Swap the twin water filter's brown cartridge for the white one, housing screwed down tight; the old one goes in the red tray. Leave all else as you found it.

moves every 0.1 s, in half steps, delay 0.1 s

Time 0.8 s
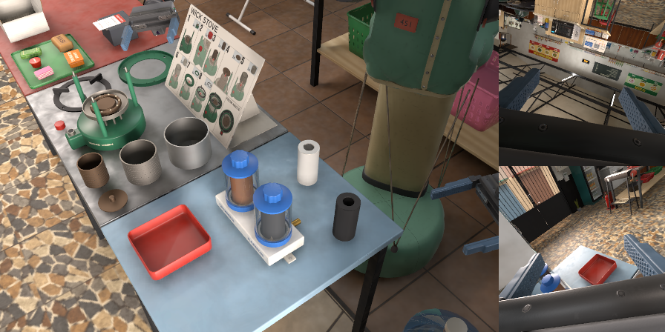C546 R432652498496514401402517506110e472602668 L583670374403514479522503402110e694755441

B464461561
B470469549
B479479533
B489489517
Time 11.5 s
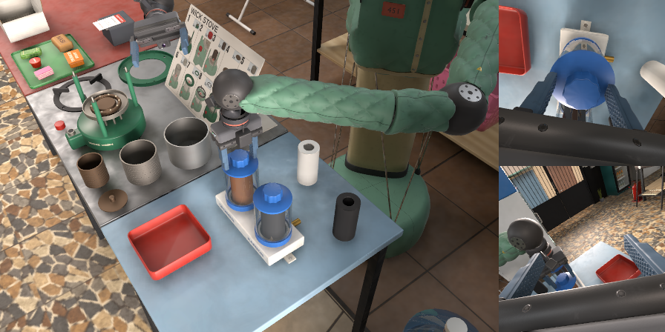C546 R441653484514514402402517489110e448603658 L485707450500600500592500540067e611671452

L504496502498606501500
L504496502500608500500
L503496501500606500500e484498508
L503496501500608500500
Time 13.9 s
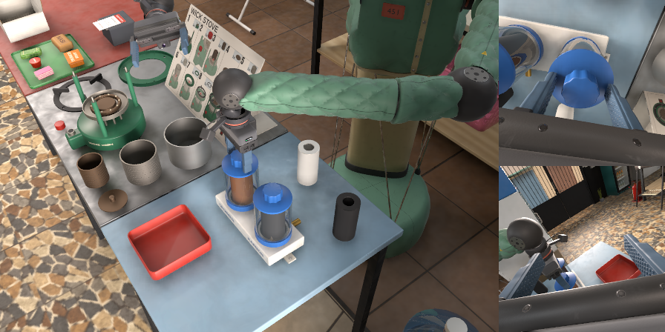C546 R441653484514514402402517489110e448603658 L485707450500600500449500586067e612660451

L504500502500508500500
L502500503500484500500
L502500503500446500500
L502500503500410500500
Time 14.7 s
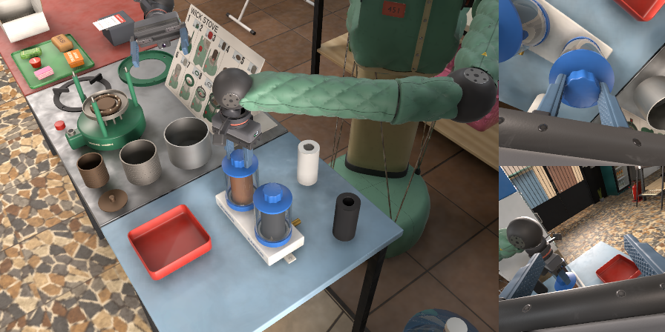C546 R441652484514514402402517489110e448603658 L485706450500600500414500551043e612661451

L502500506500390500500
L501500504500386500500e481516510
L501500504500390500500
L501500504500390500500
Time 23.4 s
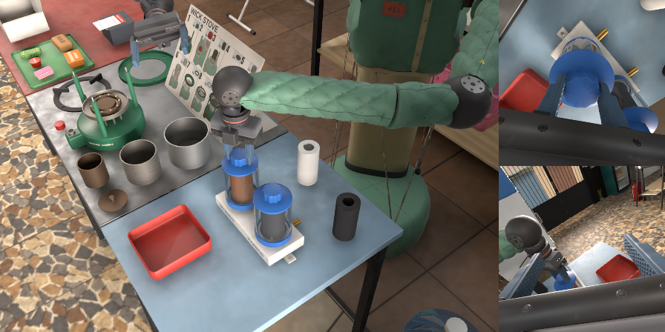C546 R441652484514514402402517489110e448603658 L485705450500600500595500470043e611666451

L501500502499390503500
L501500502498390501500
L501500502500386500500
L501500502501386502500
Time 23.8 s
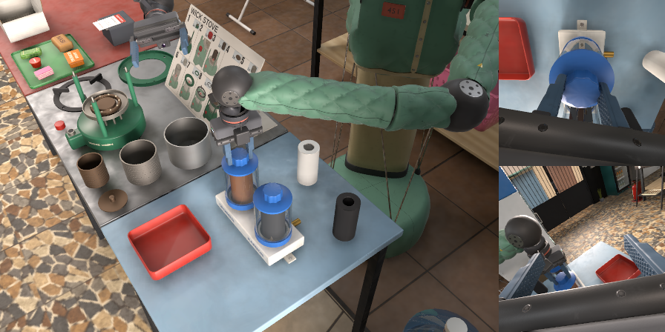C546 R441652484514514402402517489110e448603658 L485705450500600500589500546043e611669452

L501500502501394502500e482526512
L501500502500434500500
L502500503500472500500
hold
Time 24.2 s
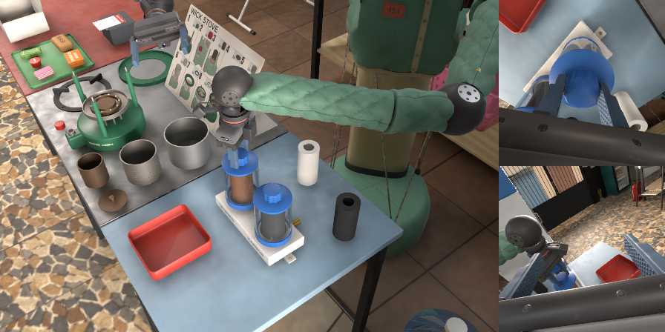C546 R441652484514514402402517489110e448603658 L485705450500600500540500592043e610672452

hold
L504496502500500500500
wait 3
L502498503500506500524
L502500503500518500500
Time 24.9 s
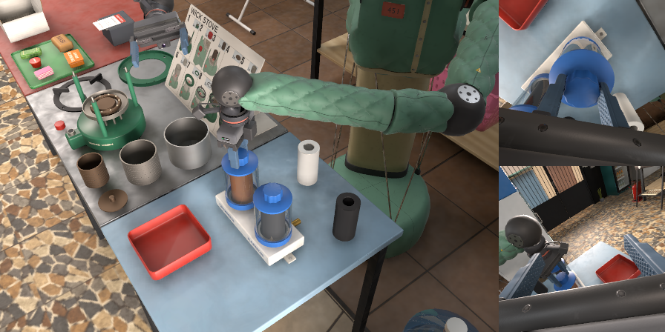C546 R441653484514514402402517489110e448603658 L485705450500600500538500592043e610672452

L502500503499554503500
L501500502499588503500
L503498501500604500500
L503496501500608500500
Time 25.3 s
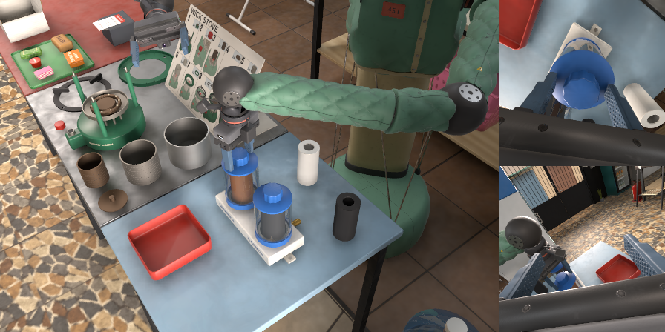C546 R441652484514514402402517489110e448603658 L485706450499600500569500572067e611671452

L504496502500610500500
L504496502500610500500
L504496502498608501500
L503496501498608501500e484500508
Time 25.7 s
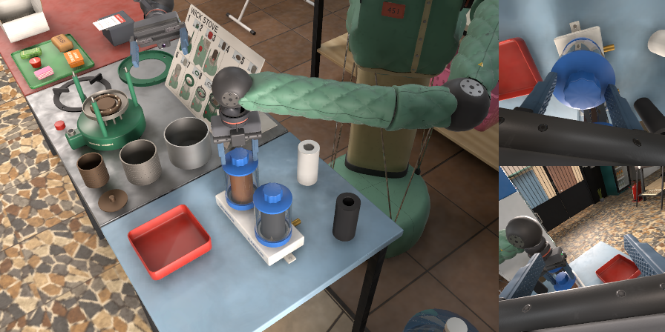C546 R441653484514514402402517489110e448603658 L485706450500600501600500502067e611667451

L503496501500606500500
L501496502500608500500
L504496502500608500500
L504496502500610500500
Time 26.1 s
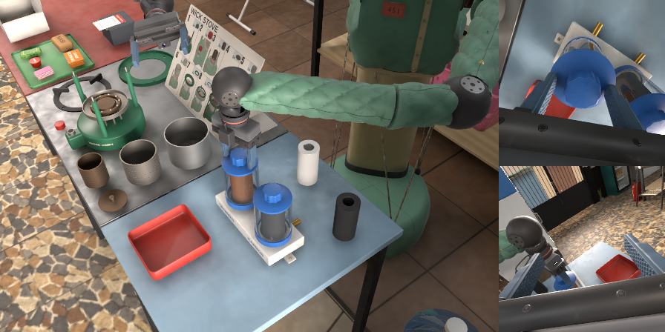C546 R441653484514514402402517489110e448603658 L485706450500600500572500431067e611666451

L504496502501608502500
L503496501501608502500
L503496501498608501500
L504496502498602501464
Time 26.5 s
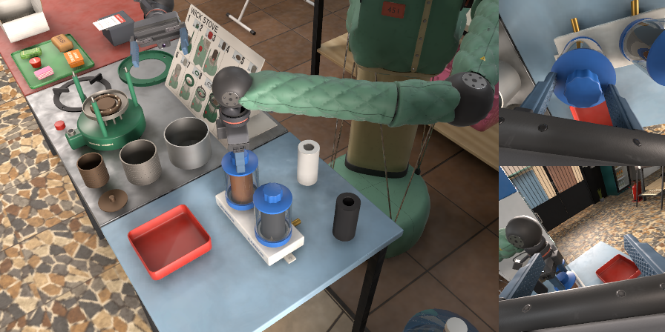C546 R441652484514514402402517489110e448603658 L485706450500600500501500400067e612663451

L502496503500572500500
L503498501500538500500e482508509
L503498501500508500500
L504498502500482500500
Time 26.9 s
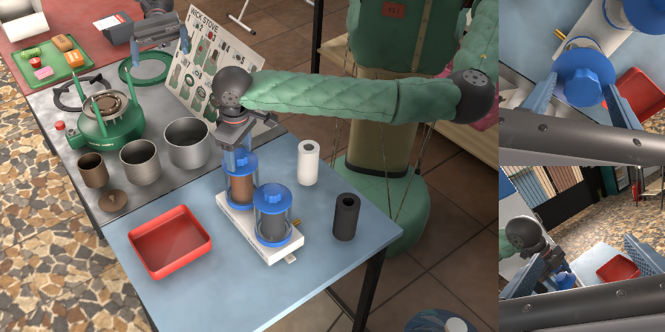C546 R441653484514514402402517489110e448603658 L485705450500600500450500414067e612662451

L502494503500444500500
L502494503500410500500
L504496502500392500500
L504496502501390502500e484516508
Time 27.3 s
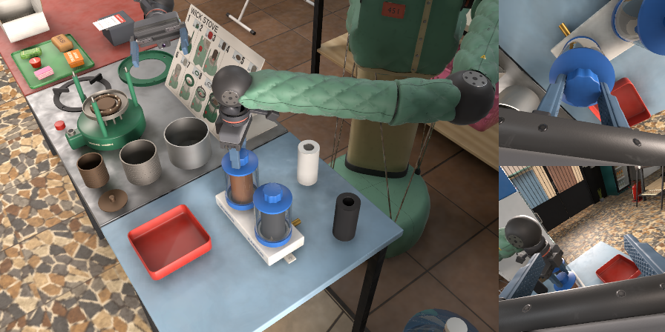C546 R441652484514514402402517489110e448603658 L485705450500600500484500401043e612663451

L504494502501388502500
L502494503503388501500
L503492505503388501500
L503492505501388502500e481518510
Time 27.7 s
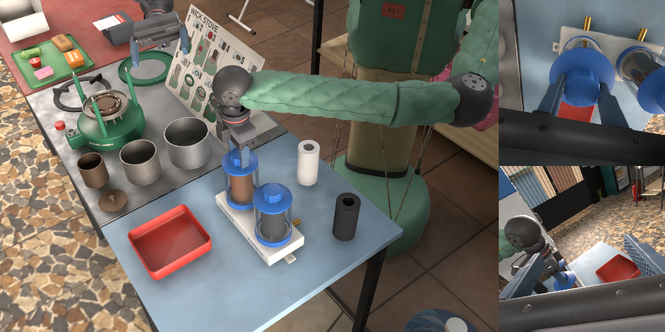C546 R441653484514514402402517489110e448603658 L485705450500600499560500420043e612664451

L503492505501388502500
L502490506501390502500
L502492506501390502500
L502490506501388502500
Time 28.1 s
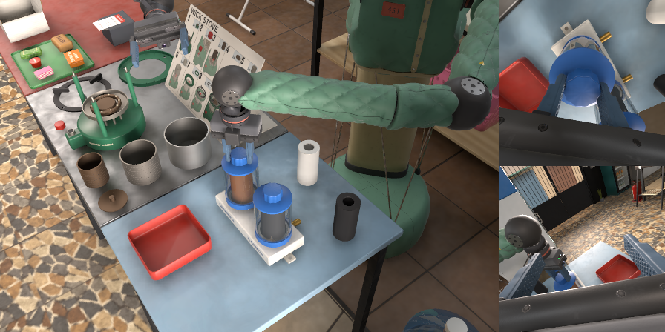C546 R441653484514514402402517489110e448603658 L485705449500600499599500488043e611667451

L501490504501390502500
L501490504501390502500
L501490504501390502500e482520512
L499492506501398502500
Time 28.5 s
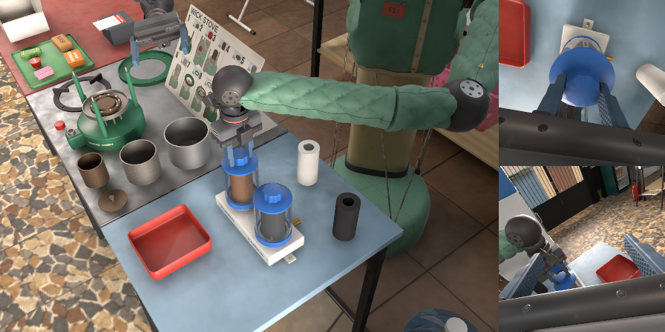C546 R441652484514514402402517489110e448603658 L485705450501600500577500564043e611668452

L499492506501434502500
L498492504499472503500
L501494502
hold
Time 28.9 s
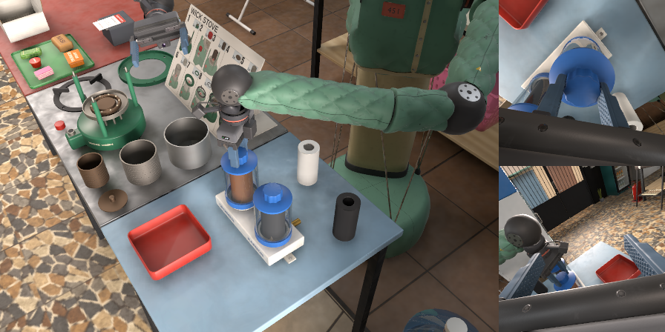C546 R441652484514514402402517489110e448603658 L485704450500600500537500593043e610671452

L504492502
L504476502
L504454502501500502500
L504434502e486444504
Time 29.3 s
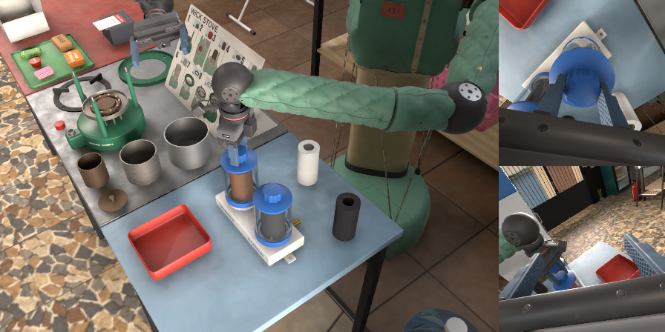C546 R441653484514514402402517489110e448603658 L485703450500600500537500593043e610670452

L504418502e486424504
L504402499e488402508
R506498501 L504392499e484404513
R517512493509504499500 L506386498e483394518
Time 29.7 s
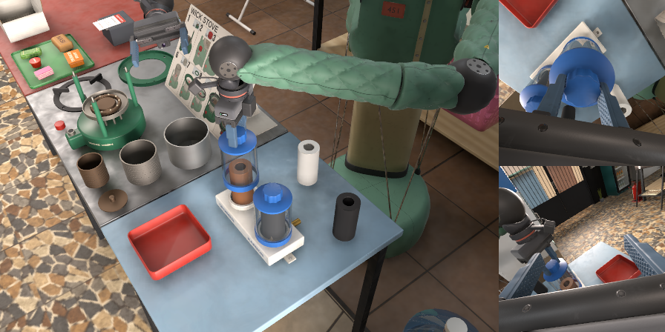C546 R441652484514514402402517489110e448603658 L485685450500600500537500593043e611655451

R533524481519508500500 L508388494498502501500e490390521
R553540467532512501500 L526406471493504507500e519404507
R564552460539514501500 L545430444489506512500e544440490
R566554459538514499500 L555456430487506513500e552476480
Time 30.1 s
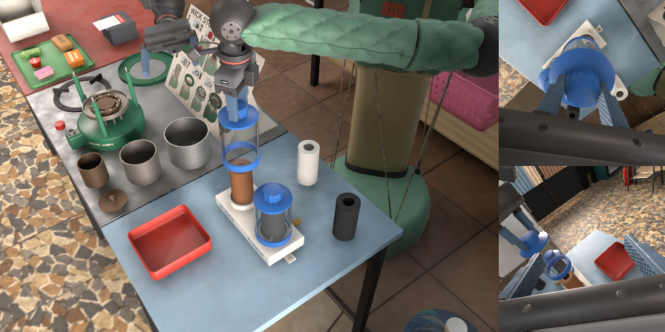C546 R449659479508530405402518498110e445608655 L488665446497600497539504592043e614633453

R562550464536512500500 L553468431487506513500
R553544472532512501500e456560426 L544474440486506512500
R543534481526510500500e461562434 L537476454489506509500
R531524489519508500500 L526482471493504507500
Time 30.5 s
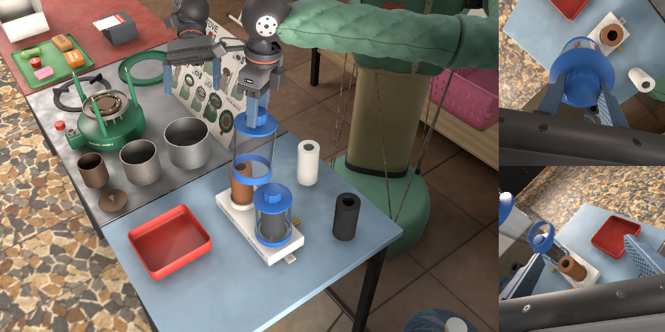C546 R460670471500552415402518511110e435620642 L498659432487599488542516589043e628628447

R526520492517506501500e490486442 L526482473492502506500
R528518488517506501500e504434437 L527482472492504506500
R535520484519506500500e519398423 L531482467493504507500
R542528480522508500500e525390404 L535480458492504510500
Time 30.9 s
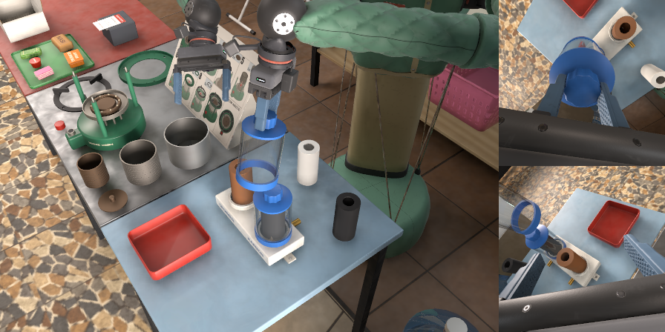C546 R465675468496563422403516518110e433619632 L502656426483597483544523587043e636627445

R546534475526510500500 L537480454489504509500
R547538474528510498500 L536478457491504508500
R553548475533512500500 L529480464491504508500
R557558474540514500500 L523482470493504507500
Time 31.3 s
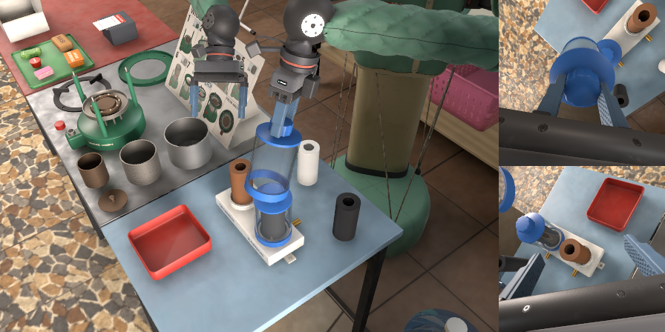C546 R473682463492575434405513527110e439597613 L509653417477595478544530585043e645627442

R561564472542514498500 L516486485
R557566474540514500500 L510492493
R543554481532512501500e535492371 L504496502498500501500
R528534491521508498500e504528418
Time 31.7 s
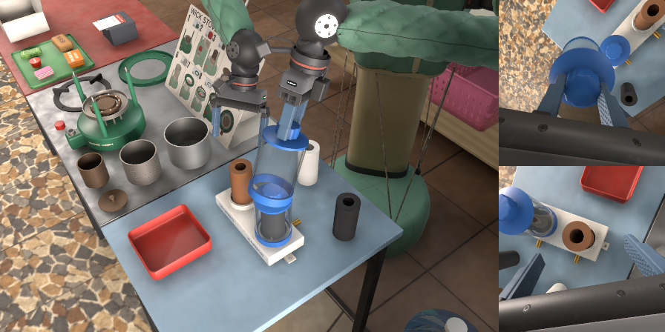C546 R486697456486591462408502540110e452581581 L512651412474593476545534583043e649627441

R513516501511504498500e490532456
R504502502e494520473
hold
hold
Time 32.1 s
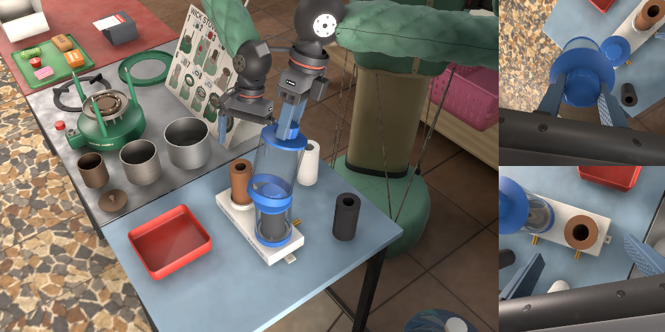C546 R488701455486594469410500543110e452583573 L511651413474593475545534582043e649627441

hold
hold
R502496503 L503496501
R503494505 L504494502
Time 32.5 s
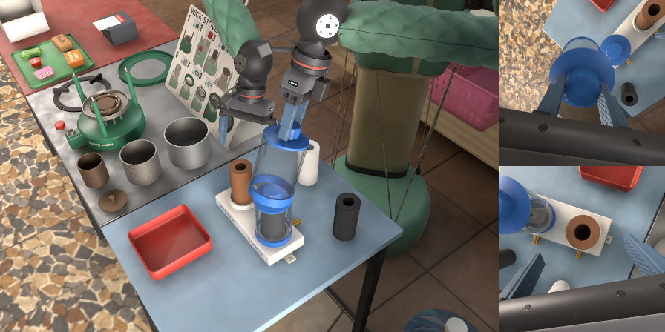C546 R488701455486594469410500543110e452583572 L512651412473593476545534583043e650627441

hold
hold
hold
hold
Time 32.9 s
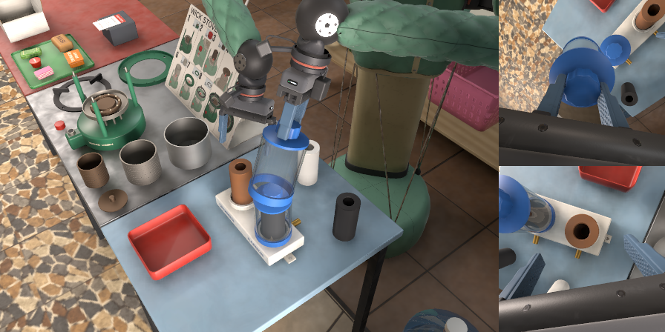C546 R488701455486594469410500543110e452583573 L512651412473593476545534583043e650627441

R498518494501500502485e484536472
R493542486501500502467e472560461
R488564479e479560447
R487572477
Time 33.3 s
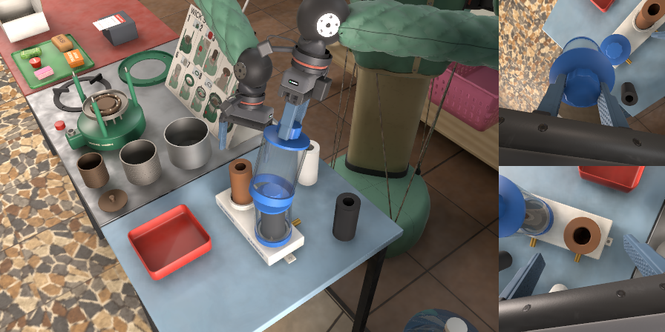C546 R487707453485594470410499543098e449588570 L512651412473593476545534583043e650627441

R490568478
R495560482498502501500
R497544485
R499530491
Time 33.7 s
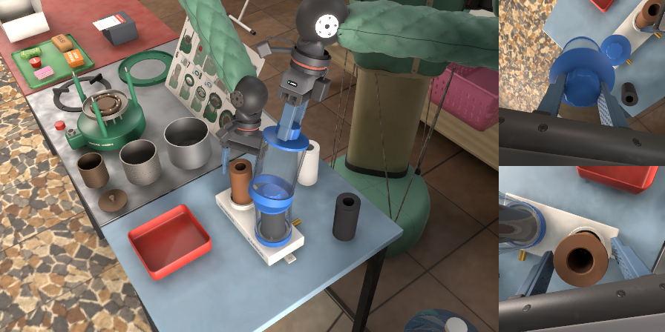C546 R484721448485594470410499543077e449595560 L512651412473593476545534583043e650627441

R498512497
hold
R501496502
R504496502500500500463
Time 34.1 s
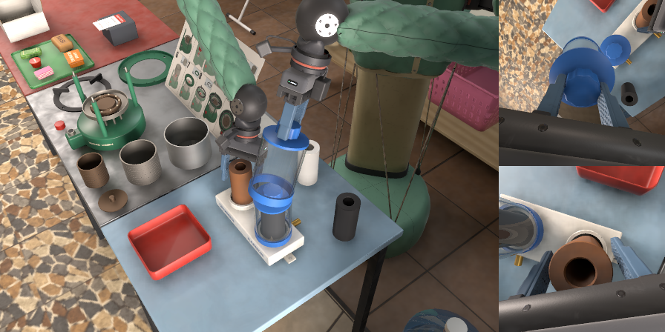C546 R484724447485594469410500543077e449597557 L512651412473593476545534583043e650627441

hold
hold
hold
hold
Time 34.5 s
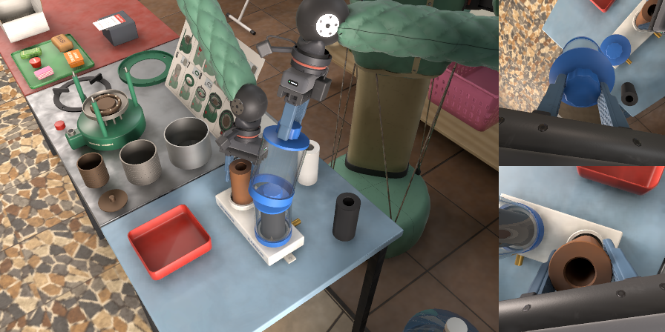C546 R484724447485594469410500543057e449597557 L512651412473593476545534583043e650627441

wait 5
R502496503
hold
hold
hold
R504478502
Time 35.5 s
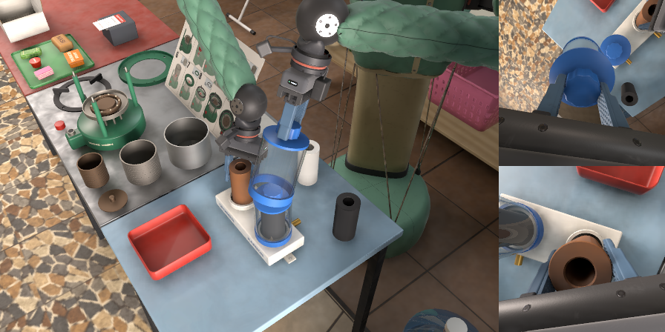C546 R484724447485594469410500543058e449597558 L512651412473593476545534583043e650627441

R501458502
R497434499
R488424493
R462442475500502500500
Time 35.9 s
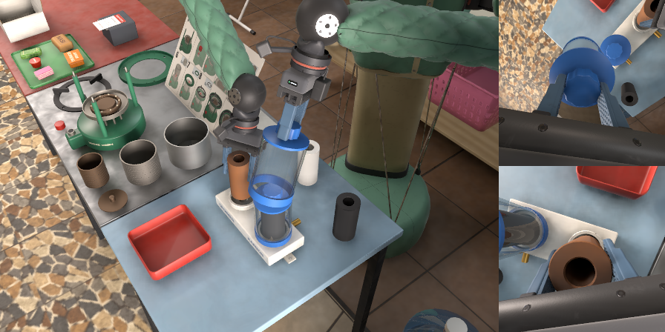C546 R483715447485594469410500543058e449594561 L512651412473593476545534583043e650627441

R430470455500506500500
R413496445500506500500
R409502443498506501500e490542463
R410502444498506501500e491544461
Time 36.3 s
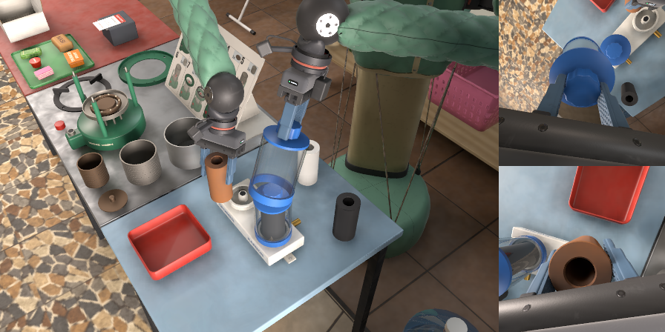C546 R468710437484594470411500546058e448595562 L512651412473593476545534583043e650627441

R411500446498508501500e495542456
R413498445498508501500 L506492506
R414502446498506501500
R422512451498506501500
